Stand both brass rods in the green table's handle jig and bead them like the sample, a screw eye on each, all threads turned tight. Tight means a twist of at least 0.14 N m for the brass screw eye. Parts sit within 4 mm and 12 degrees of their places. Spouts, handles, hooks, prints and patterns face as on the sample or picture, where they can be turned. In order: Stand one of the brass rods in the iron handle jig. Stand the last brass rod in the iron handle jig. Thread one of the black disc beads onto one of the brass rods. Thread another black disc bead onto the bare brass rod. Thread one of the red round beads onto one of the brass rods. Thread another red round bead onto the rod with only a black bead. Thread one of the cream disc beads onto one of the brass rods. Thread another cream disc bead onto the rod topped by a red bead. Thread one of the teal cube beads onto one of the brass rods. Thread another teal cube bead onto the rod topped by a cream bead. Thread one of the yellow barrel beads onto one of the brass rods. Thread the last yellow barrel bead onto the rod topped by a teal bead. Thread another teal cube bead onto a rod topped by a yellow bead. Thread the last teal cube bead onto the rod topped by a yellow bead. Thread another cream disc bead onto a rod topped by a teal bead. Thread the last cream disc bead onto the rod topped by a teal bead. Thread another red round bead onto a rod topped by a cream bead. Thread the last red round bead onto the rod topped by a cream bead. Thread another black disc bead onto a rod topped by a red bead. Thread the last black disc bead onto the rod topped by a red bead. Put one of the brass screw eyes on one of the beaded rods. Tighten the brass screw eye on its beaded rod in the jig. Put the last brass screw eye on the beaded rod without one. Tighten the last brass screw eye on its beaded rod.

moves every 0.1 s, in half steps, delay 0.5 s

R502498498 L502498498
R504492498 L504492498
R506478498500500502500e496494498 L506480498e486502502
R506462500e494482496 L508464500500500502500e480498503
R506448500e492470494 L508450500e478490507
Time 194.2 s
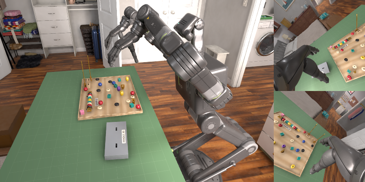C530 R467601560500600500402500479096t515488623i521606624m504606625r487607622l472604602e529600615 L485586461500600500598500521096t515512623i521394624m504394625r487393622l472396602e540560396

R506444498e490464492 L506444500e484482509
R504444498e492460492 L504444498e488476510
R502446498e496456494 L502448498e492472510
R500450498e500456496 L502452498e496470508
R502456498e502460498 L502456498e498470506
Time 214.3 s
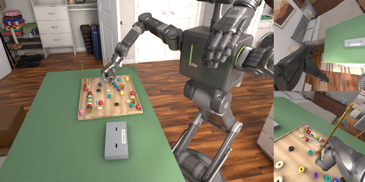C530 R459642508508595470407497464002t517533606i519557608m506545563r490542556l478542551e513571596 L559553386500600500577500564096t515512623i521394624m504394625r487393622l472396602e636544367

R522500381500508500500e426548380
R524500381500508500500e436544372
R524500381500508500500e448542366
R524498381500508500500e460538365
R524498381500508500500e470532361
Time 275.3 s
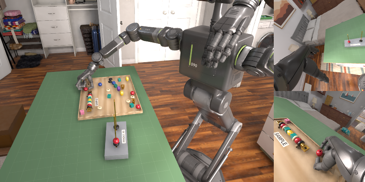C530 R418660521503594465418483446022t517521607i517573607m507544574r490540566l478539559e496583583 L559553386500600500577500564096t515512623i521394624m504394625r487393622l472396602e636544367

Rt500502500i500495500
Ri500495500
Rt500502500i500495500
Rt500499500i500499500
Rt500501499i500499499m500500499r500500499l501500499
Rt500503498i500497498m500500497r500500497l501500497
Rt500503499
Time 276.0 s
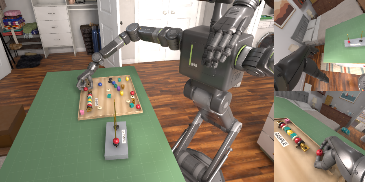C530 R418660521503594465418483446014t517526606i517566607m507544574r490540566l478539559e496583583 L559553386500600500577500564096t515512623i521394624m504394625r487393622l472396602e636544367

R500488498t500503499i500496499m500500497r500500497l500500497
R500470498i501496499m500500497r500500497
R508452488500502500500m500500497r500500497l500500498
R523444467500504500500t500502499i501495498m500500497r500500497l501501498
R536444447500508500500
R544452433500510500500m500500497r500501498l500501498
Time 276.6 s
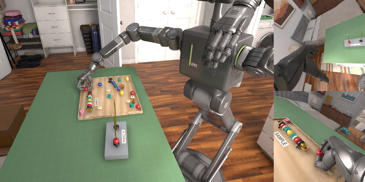C530 R418660521503594465418482446011t517528606i518564607m507544572r490540563l479539557e496583583 L559553386500600500577500564096t515512623i521394624m504394625r487393622l472396602e636544367

R546458427500512500500
R551462422500512498500
R553460420500514498500m500501499r499502499
R555460418500514500500
R557456412500516500500
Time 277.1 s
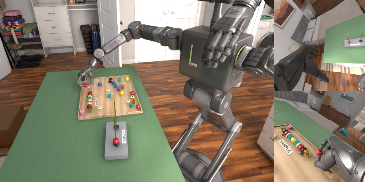C530 R421650516502594465416483448010t518528606i518564608m507544567r490540559l479540554e499580587 L559553386500600500577500564096t515512623i521394624m504394625r487393622l472396602e636544367

R559452408500516500500
R561450406500516500500
R561452406500516500500
R561454406500516500500
R561454406500516500500e442520422
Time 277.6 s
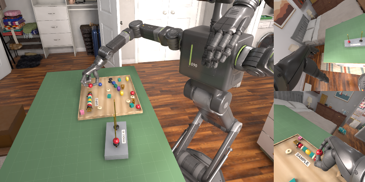C530 R434640498499594465412483457011t518528606i518564608m507545565r490542557l479541552e499579587 L559553386500600500577500564096t515512623i521394624m504394625r487393622l472396602e636544367

R563454406500516500500
R563454406500516500500
R563456406500516500500
R561454406500516500500
R563454406500516500500e459500357
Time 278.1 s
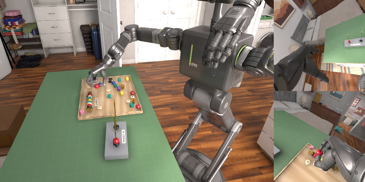C530 R448629476494594466407483469011t518528606i518564608m507545564r490542557l478541552e491584578 L559553386500600500577500564096t515512623i521394624m504394625r487393622l472396602e636544367

R559458412500514500500e473490357
R555464414502512500500e484488359
R544478425502508498500e494492386
R532488437500506500500
R517500463
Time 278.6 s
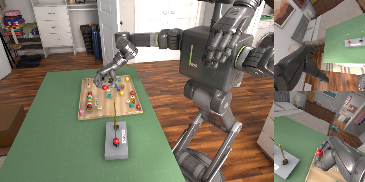C530 R463618453490594466403482481011t518528606i518564608m507545564r490542557l478541552e477588551 L559553386500600500577500564096t515512623i521394624m504394625r487393622l472396602e636544367

R507500484
hold
R500498504
R500498502
R500498498
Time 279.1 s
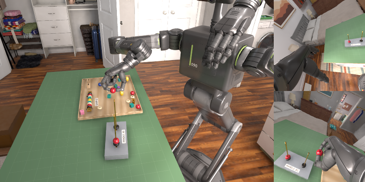C530 R474611433487594468402483490011t518528606i518564608m507545564r490542557l478541552e472587522 L559553385500600500577500564096t515512623i521394624m504394625r487393622l472396602e636544367

R501500484
R503502472
R503506472
R503508480
R502510492
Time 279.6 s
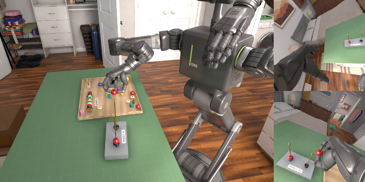C530 R475611431486594468402482491011t518528606i518564608m507545564r490542557l478541552e473587519 L559553386500600500577500564096t515512623i521394624m504394625r487393622l472396602e636544367

R500510498
R500512502
R500514504
R500510504
hold
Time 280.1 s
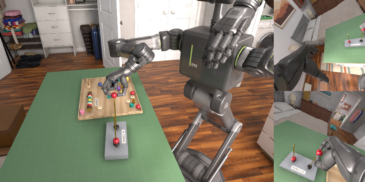C530 R476612426486594468402482491011t518528606i518564608m507545564r490542557l478541552e473587514 L559553386500600500577500564096t515512623i521394624m504394625r487393622l472396602e636544367

hold
hold
hold
R498498504
R498498506
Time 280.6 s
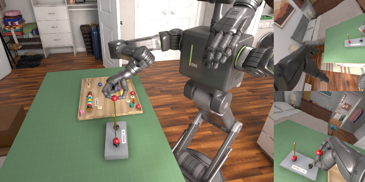C530 R476616425486594468402482491011t518528606i518564608m507545564r490542557l478541552e474589514 L559553386500600500577500564096t515512623i521394624m504394625r487393622l472396602e636544367

hold
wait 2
R500524502
R500552502
R500584502e506538508
R498598502e506540512
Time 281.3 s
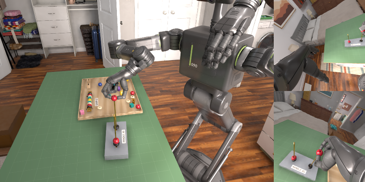C530 R476615426486594468402482491011t518528606i518564608m507545564r490542557l478541552e473589514 L559553386500600500577500564096t515512623i521394624m504394625r487393622l472396602e636544367

R498606504e510546510
R500604504e512550508
R500588502e512544506
R502570502e510532502
R500540502
R500516502
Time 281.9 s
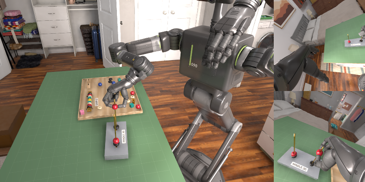C530 R476629426486594468402482491011t518528606i518564608m507545564r490542557l478541552e474595515 L559553386500600500577500564096t515512623i521394624m504394625r487393622l472396602e636544367

hold
hold
hold
R500500502t499501500i500497499
R500502502t499500500i500499500
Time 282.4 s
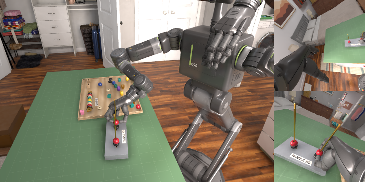C530 R476649426486594468402482491011t518528606i518564608m507545564r490542557l478541552e477604517 L559553386500600500577500564096t515512623i521394624m504394625r487393622l472396602e636544367

R500504502t500499500i500501500
R498504502t500498500i500502500
R500504502t500497500i500503500
R500500506t500497500i500503500
R497486524t499494500i499507499m500499505r500500503l500498502
R492470548t499496499m500499507r500500504l501498503
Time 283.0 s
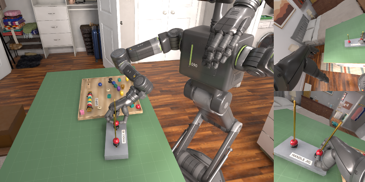C530 R476649426486594468402482491011t517528607i518564608m507545564r490542557l478541552e477605517 L559553386500600500577500564096t515512623i521394624m504394625r487393622l472396602e636544367

R486466578500498498500m500499507r500499503l500499505
R483474600500496496500i500501500m499500505r500500502e493470604
R476488613500494494500r500500502l500501503e500466628
R472498615502492494500r500500502l501500502e512464636
R468504613502490494500r500500502e526462639
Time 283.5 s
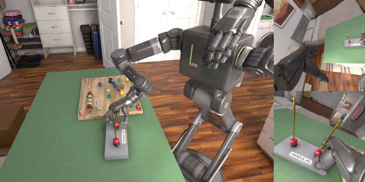C530 R476650427486594468402482491018t517523607i517569608m507544566r490542558l478540553e477605518 L559553386500600500577500564096t515512623i521394624m504394625r487393622l472396602e636544367

R468504613502490492500r500500502
R470504613500492492500l500500501
R470504613500492492500r500499501
R470504613502492494500r500499501
R468504611502490494500
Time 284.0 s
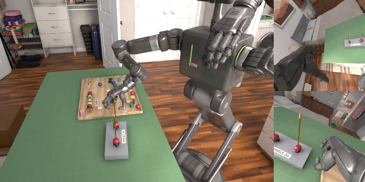C530 R472645449490594468402485487022t517521606i517573607m506544574r490542563l478539558e476598543 L559553386500600500577500564096t515512623i521394624m504394625r487393622l472396602e636544367

R470504613502490492500r500499501
R468504613502492492500
R470504611502492492500
R469506609502492494500
R469508607502492494500e567460544
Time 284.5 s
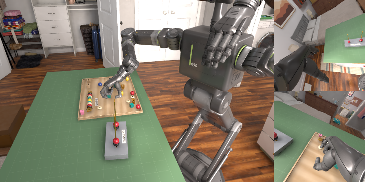C530 R465646477498595468403491480022t517521606i517573607m506544574r490541565l478539560e489587575 L559553386500600500577500564096t515512623i521394624m504394625r487393622l472396602e636544367

R473512599502492494500
R478524577500494496500
R484534554
R491530526
R496514510
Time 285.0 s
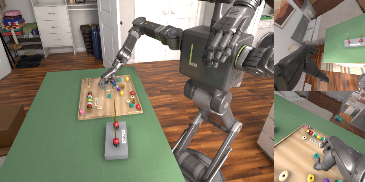C530 R458648504506595470404497472022t517521606i517573607m506544574r490540566l478539560e508574593 L559553386500600500577500564096t515512623i521394624m504394625r487393622l472396602e636544367

hold
hold
hold
hold
hold
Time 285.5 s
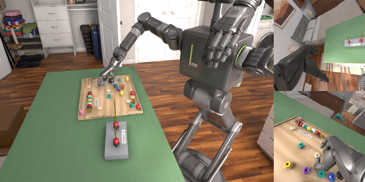C530 R454653522509595470405500469022t517521606i517573607m506544574r490540566l478539560e515569597 L559553386500600500577500564096t515512623i521394624m504394625r487393622l472396602e636544367

R500498494
R500500492
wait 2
R498498498
hold
R498502498
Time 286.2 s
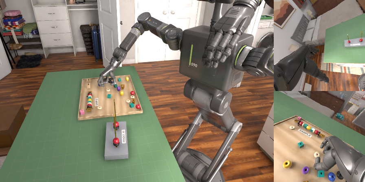C530 R454654522509595470405500469022t517521606i517573607m506544574r490540566l478539560e515569597 L559553386500600500577500564096t515512623i521394624m504394625r487393622l472396602e636544367

R500512498
R500522496
R498528498
R498528498
R498522500
R500514498
hold
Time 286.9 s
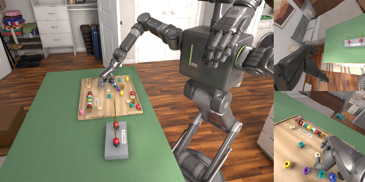C530 R454655521509595470405500469022t517521606i517573607m506544574r490540566l478539560e514570597 L559553386500600500577500564096t515512623i521394624m504394625r487393622l472396602e636544367

R498502498
hold
hold
Rt500501500i500499500
Rt500505500i500495500
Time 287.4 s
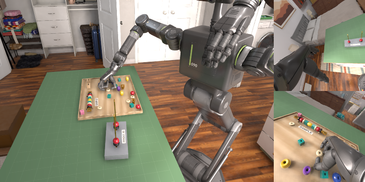C530 R454661521509595470405500469022t517521606i517573607m506544574r490540566l478539560e512572596 L559553386500600500577500564096t515512623i521394624m504394625r487393622l472396602e636544367

hold
Ri501495500
Rt501502500i501495500
Ri501495500
Rt500502500i500495500
Rt500503500i500495500
Rt500499500i500499500
Rt500502499i500497498m500500499r500500498l501500498
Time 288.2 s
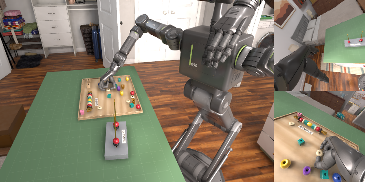C530 R454661521509595470405500469015t517526606i517568607m506544574r490540566l478539560e511572596 L559553386500600500577500564096t515512623i521394624m504394625r487393622l472396602e636544367

R500500498t500503499m501500497r500500497l501500497
R500486498t501504499i501496498r500500497
R500466498t500503499i501495498m500500497r500500497l501500497
R501448480m500500497r500500497
R504438452500502500500m500500497r500500497l500500498
